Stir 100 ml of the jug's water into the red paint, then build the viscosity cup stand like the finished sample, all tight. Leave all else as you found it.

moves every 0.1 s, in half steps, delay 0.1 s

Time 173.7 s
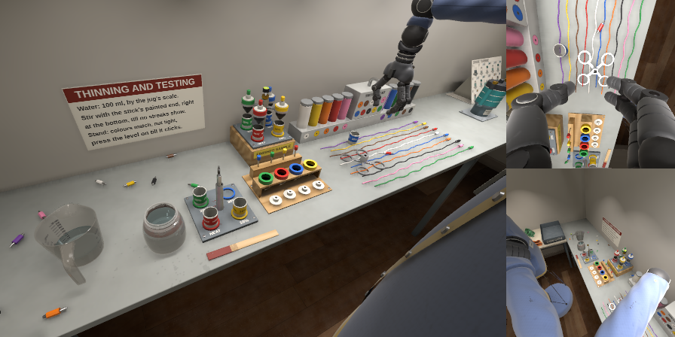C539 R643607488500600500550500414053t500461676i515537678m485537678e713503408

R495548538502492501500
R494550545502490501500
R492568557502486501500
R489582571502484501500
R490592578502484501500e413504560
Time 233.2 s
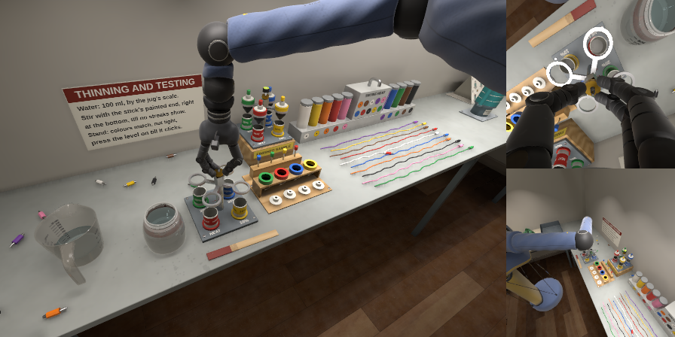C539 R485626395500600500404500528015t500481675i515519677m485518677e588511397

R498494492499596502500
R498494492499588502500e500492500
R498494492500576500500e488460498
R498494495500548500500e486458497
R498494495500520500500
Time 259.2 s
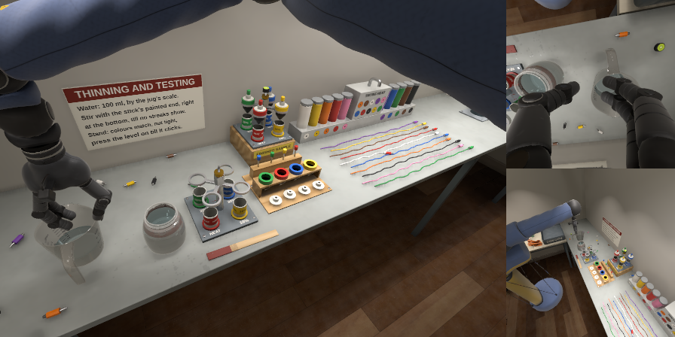C539 R404622338500600500403500474038t500469677i515530678m485530678e502497365

R401524426e408538426
R403530427501502503500e407538416
R407542427
R410550431501502503500
R416562437
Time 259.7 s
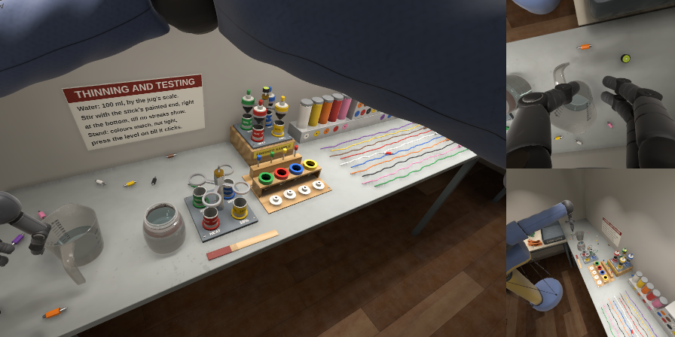C539 R379633320500600499403500476038t500469677i515530678m485530678e478508343

R419570440502502501500
R426576444
R433576448501502503500
R450566462
R476548480
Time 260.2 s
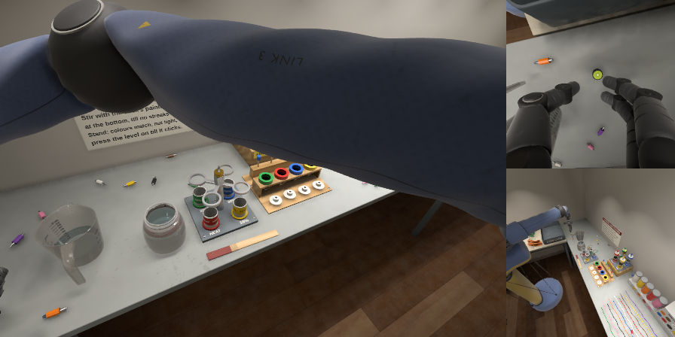C539 R360652306501600499403501477038t500469677i515530678m485530678e461527317

R497528496
R504514505
R505506503
hold
hold
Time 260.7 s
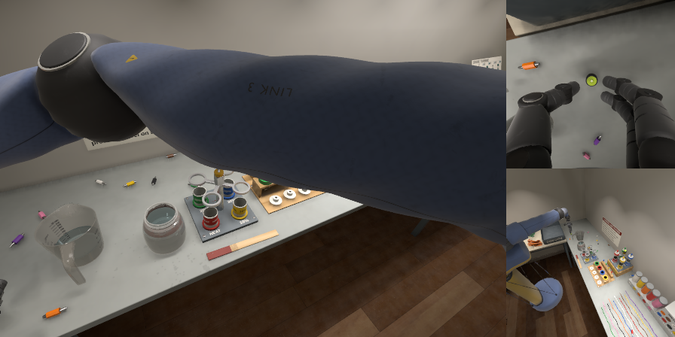C539 R359657306500600500403500477038t500469677i515530678m485530678e461531316

hold
hold
hold
R504498502
hold
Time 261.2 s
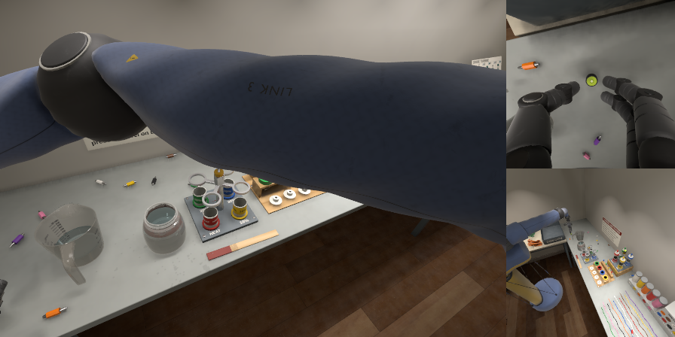C539 R359657306500600500403500477038t500469677i515530678m485530678e461531316

hold
hold
R503510499
R502524501
R500538500
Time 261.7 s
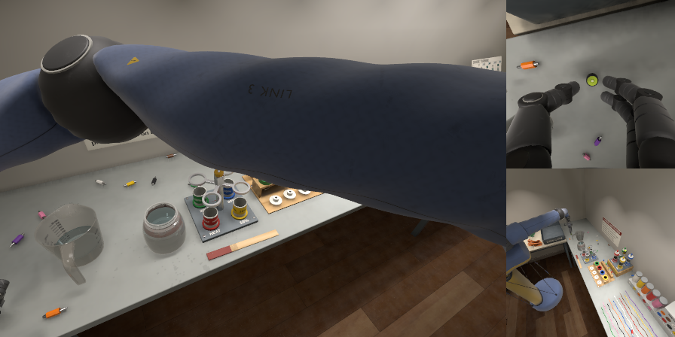C539 R359660306500600500403500477038t500469677i515530678m485530678e461533315

R500542500
R501532498502500501500
R503518499
R503506499
R503504499
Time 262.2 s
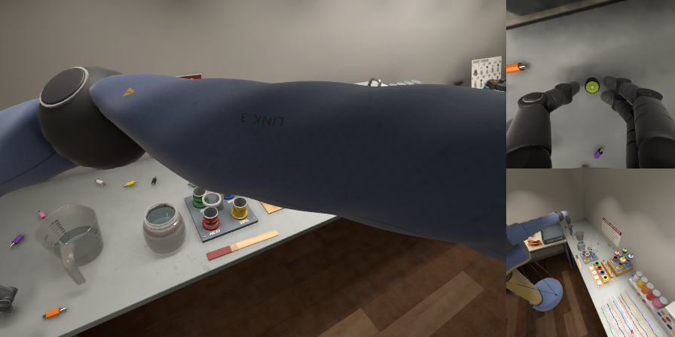C539 R359667307500600500403500477038t500469677i515530678m485530678e460538312

hold
R503500499
hold
hold
Rt500505499i500496500m500496500
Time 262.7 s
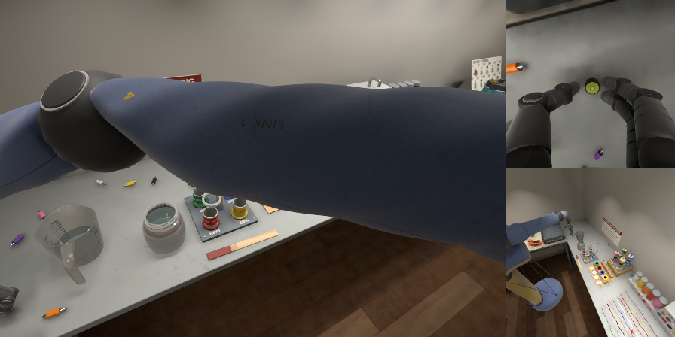C539 R359668307500600500403500477038t500469677i515530678m485530678e460539312

Rt500506499i500495500m500495500
Rt500506500i500495500m500495500
Rt500505500i500495500m500495500
Rt500504500i500495500m500495500
Rt500505500i500495500m500495500
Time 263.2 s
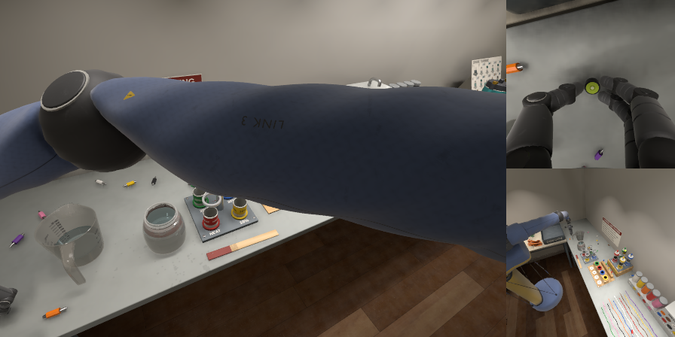C539 R359668307500600500403500477023t500477676i515523678m485523678e460539312

Rt500505500i500495500m500495500
Rt500499500i500500499m500495500
Rt500499500i500501500m500495500
Rt500514495i500490497m500492497
Rt500527488i500480493m500484493
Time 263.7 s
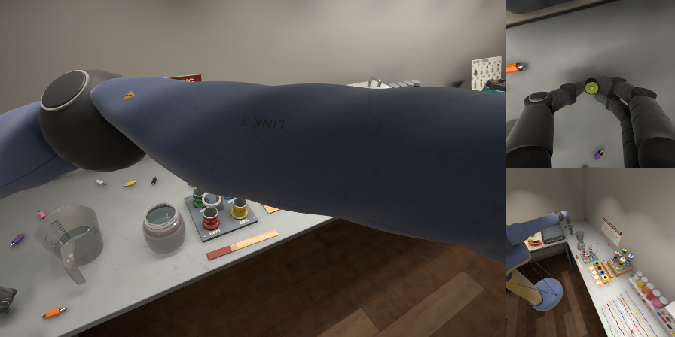C539 R359668307500600500403500477018t500479677i515521678m485518678e460539312

Rt500527488i500480493m500484493
R503492499m500483493
R510474503t500524489i500480492
R519450510t500523489i500479492
R540422526t500525488i500478491m500482492e526438571
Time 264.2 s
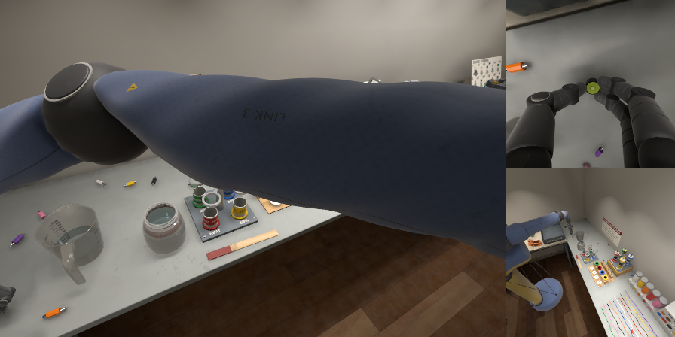C539 R361663308500600501403500478015t500482676i515521678m485517678e462535317

R562406540
R573398551t500528486i500475490m500479491
R576400552t500531484i500473489m500477490
R578404553t500532483i500472488m500476489e564432587
R583414556e569436583
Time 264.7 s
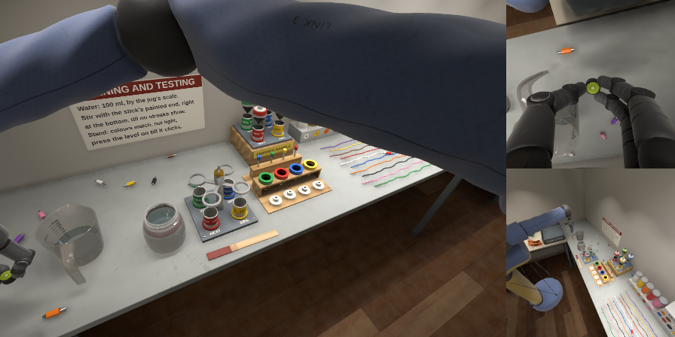C539 R378638320498600501403499477014t500482676i515520678m485517677e478514344

R589426562e574444578
R595440567
R601454570e581444569
R604464572e584442563
R606476573e586458560
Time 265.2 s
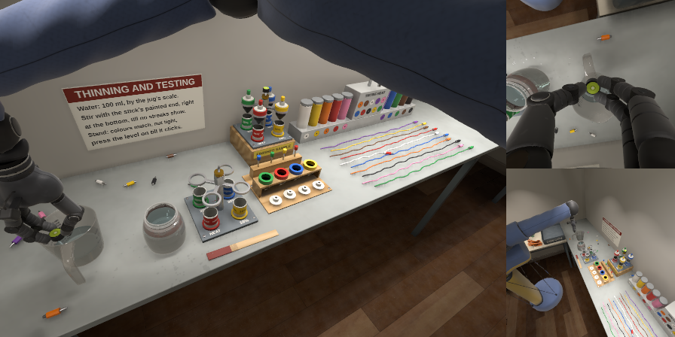C539 R404624338499600501403499477014t500482676i515520678m485517677e502497365

R608488574t500530484i500474489m500478490e592480561
R608490574499500497500i500473489m500477490e598492562
R607488576m500478490e599490556
R606484573i500473488e600486550
R607480571t500527486i500475490m500480491e603486544
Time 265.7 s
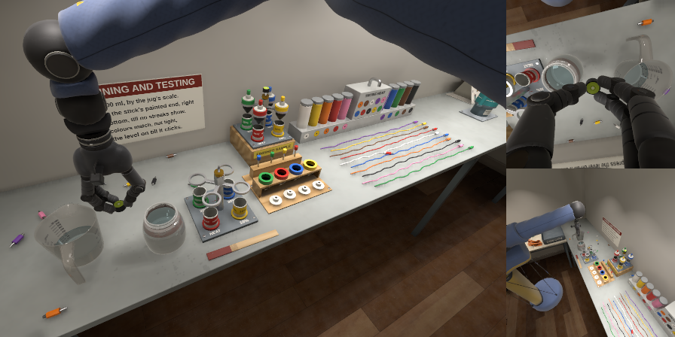C539 R432621358499600500403499477014t500482676i515520678m485517677e530492381

R605476570t500524488i500478491m500482492e603488540
R604476572t500527486i500475490m500480491e606488535
R604476572t500524488i500478491m500482492e605490529
R606476573t500523490i500479492m500484493e608490524
R604476572t500524489i500478491m500482493e608490519
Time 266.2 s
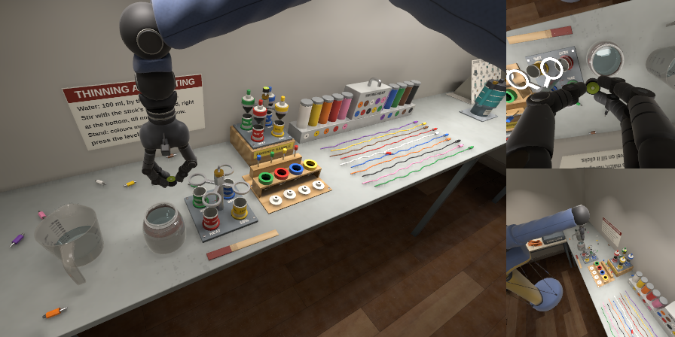C539 R461615378499600500403499477015t500482676i515520678m485517677e560487391

R604478572t500523490i500479492m500484494e608492515
R600478568m500484493e599496510
R592482561e588500506
R559498539t500525488i500478491m500482492
R525512516t500524489m500483493
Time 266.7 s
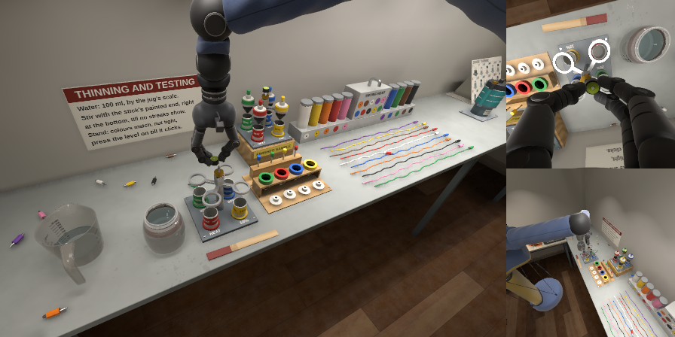C539 R485612395499600500403499477015t500481676i515520678m485517677e586486393

R505514503t500526487i500477490m500481492
R501508498t500523489i500479491m500484493
R502502496501502498500
hold
hold
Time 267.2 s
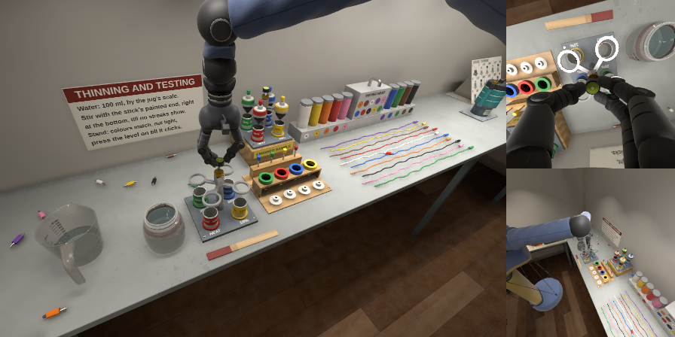C539 R486614395500600500402500478015t500481676i515520678m485517677e586487393

hold
hold
hold
R497498496
R495496493
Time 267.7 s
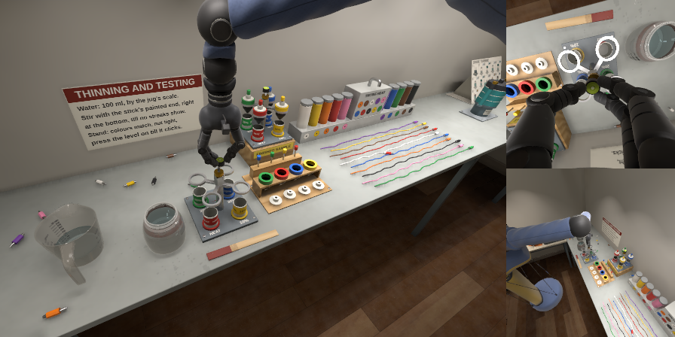C539 R486614395500600500402500478015t500481676i515520678m485517677e586487393

hold
hold
hold
R496506498
R494514499
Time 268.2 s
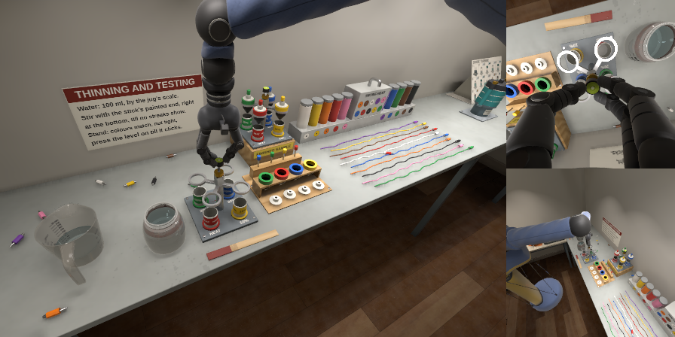C539 R485615395500600500402500478015t500481676i515520678m485517677e585488393

R496516498
R499510497
R499504497t500525488i500478491m500483493
Rt500528487i500475490m500480492
Rt500531484i500473488m500478490
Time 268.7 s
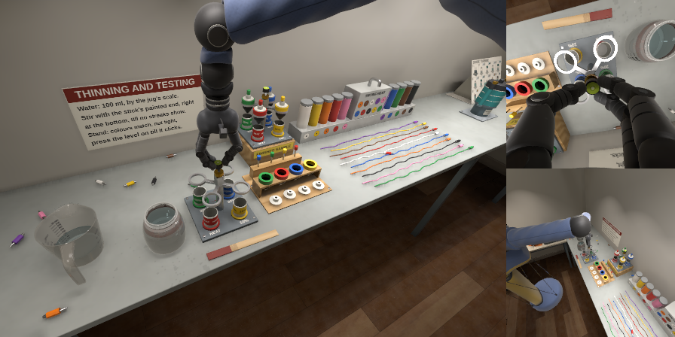C539 R484617395500600500402500478014t500482676i515520678m485517677e584489394

Rt500532483i500471487m500477490
hold
hold
R497502496
hold
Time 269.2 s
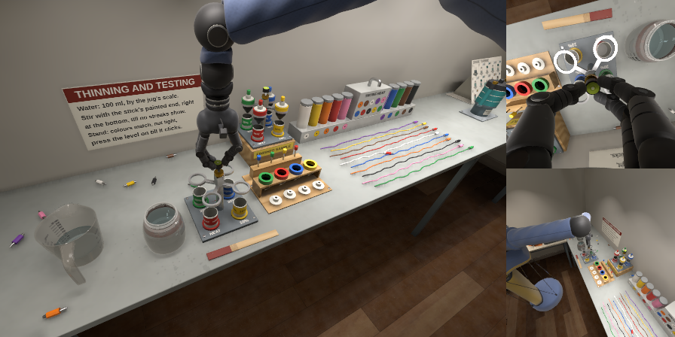C539 R484617395500600500402500478014t500482676i515520677m485517677e583489394

R498502495
R503502495
R505502496
R505502498
hold
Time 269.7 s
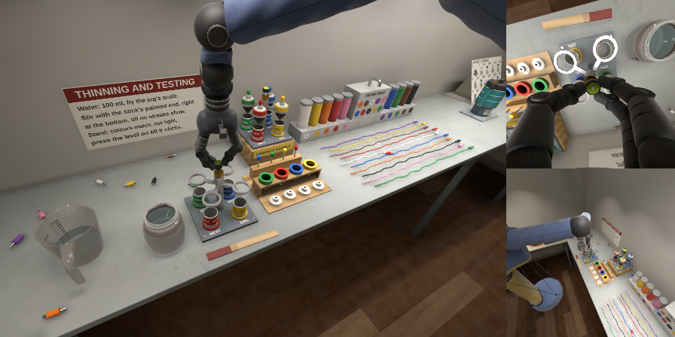C539 R484617395500600500402500478014t500482676i515520677m485517677e584489394

R503502499
R502502501
R499502502
R498502499
R499504497
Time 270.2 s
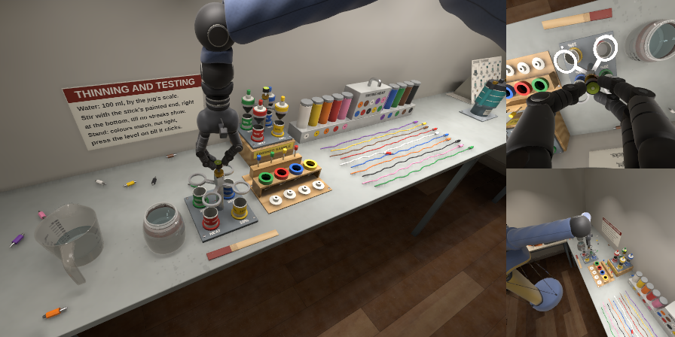C539 R484617395500600500402500478014t500482676i515520677m485517677e584489394

R500504496
hold
hold
hold
hold
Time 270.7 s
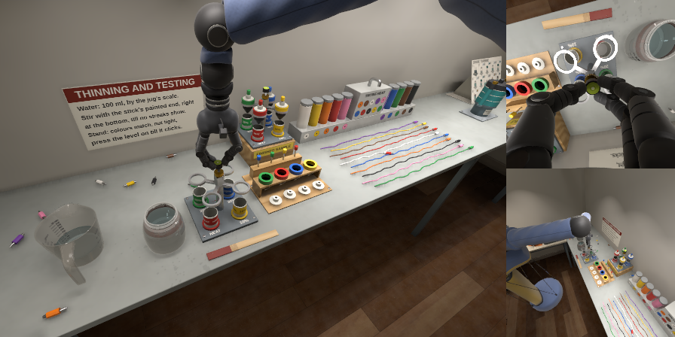C539 R484617395500600500402500478014t500482676i515520677m485517677e584489394

R497504496
R495502497
R496502495
R498502492
R502502492
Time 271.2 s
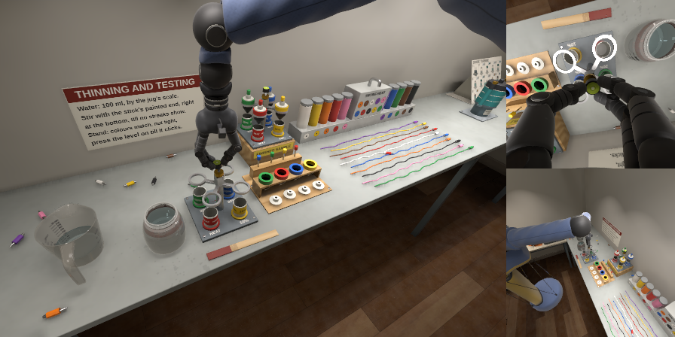C539 R484617395500600500402500478014t500482676i515520677m485517677e583489394

R505502491
R507502492
R507502495
R508502498
R507502499
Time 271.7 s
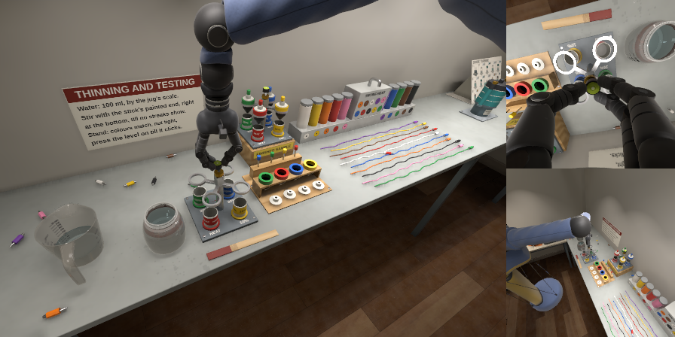C539 R484617395500600500402500478014t500482676i515520678m485517677e584489394

R506502501
R503504504e500498500
R501502503e496500500
R498502504
R496504503
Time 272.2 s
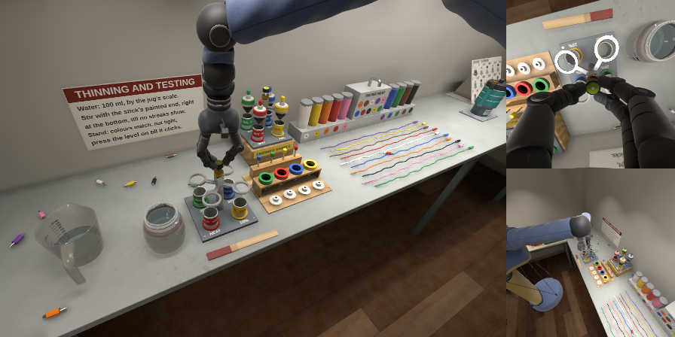C539 R485617395500600500402500478014t500482676i515520678m485517677e584489394

R495502502
R493496496t500527487i500474488m500481492
R494494494t500524489i500476490m500484494
R497496494t500527487i500474488m500481492
R500498491t500530485i500472487m500478491
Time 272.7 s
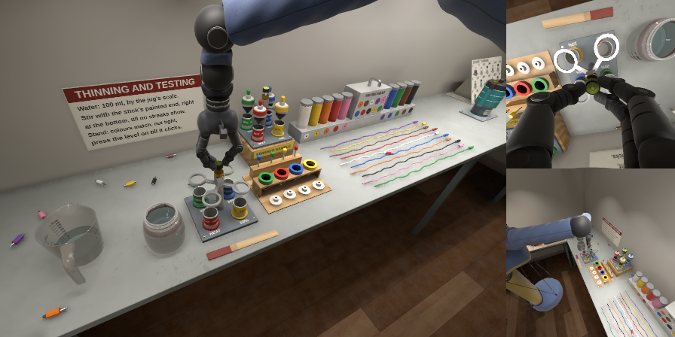C539 R485618396500600500402500478014t500481676i515520677m485517677e583489394

Rt500532483i500471486m500477490
hold
hold
hold
R498502495
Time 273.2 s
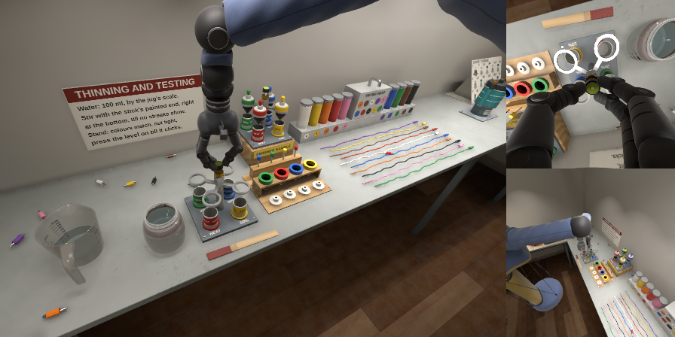C539 R485618396500600500402500478014t500482676i515520677m485517677e583489394

R498508495
R498512495
R498514495
R498514495
Rt500533482i500474489m500476489
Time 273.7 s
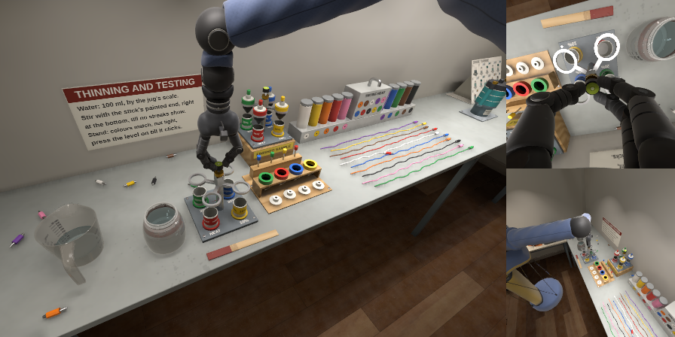C539 R485619396500600500402500478014t500481676i515519677m485516677e583490394

hold
hold
hold
R499504493
R499496493
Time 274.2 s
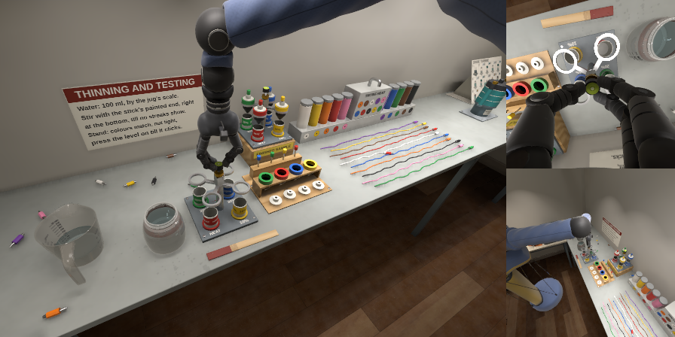C539 R485619396500600500402500478014t500481676i515519677m485516677e583490394

R499492493
R499490493
R499490493
hold
hold
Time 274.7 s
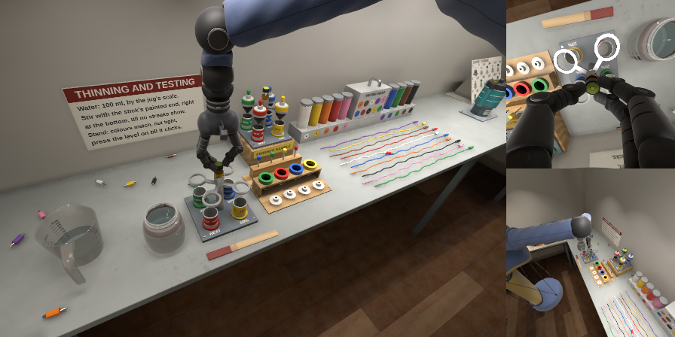C539 R485619396500600500402500478014t500481676i515520677m485516677e584490394

R498492492t500517493i500486495m500487495
R498496492t500499500i500499500m500499500
Rt500499500i500501500m500501500
R499492493t500498500i500503500m500503500
R502472496t500498500i500504500m500504500e508486498
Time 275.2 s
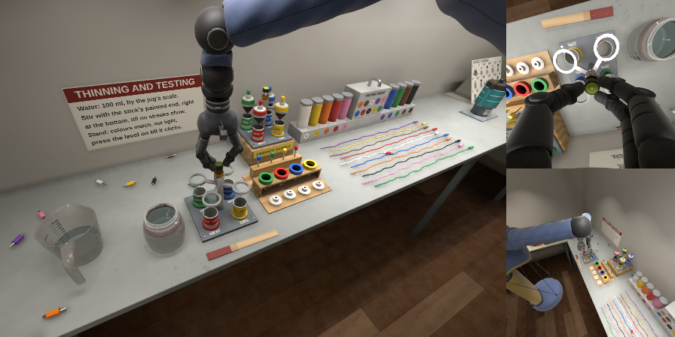C539 R484618396500600500402500478019t500478676i515521678m485518678e584490394

R509452500500504500500t500493500i500509500m500509500
R540448522500520500500t500484500i500516500m500518500
R575464543500538500500t500481500i500517500m500520500
R591498554499548502500e589520500
R591534554499548502500m500507500e577532501
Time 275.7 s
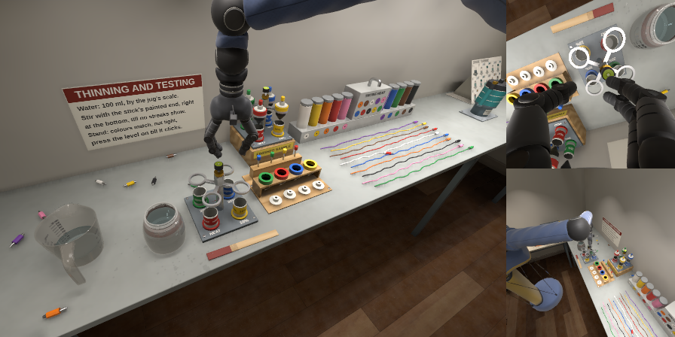C539 R498610403499600500400499502057t500459677i515539678m485539678e599488393

R583562552500544500500e563544502
R576572548501542498500
R574574544501540498500
R575574543502540501500
R571572541502536501500e542544498
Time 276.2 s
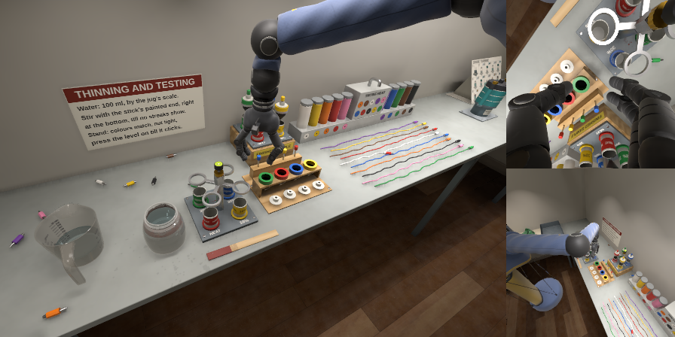C539 R518630417500600500408500540062t500457676i515541678m485541678e615500393

R560568532502530501500e530536498
R533550518502518501500
R512532504
R499516497
R497506496e499520502
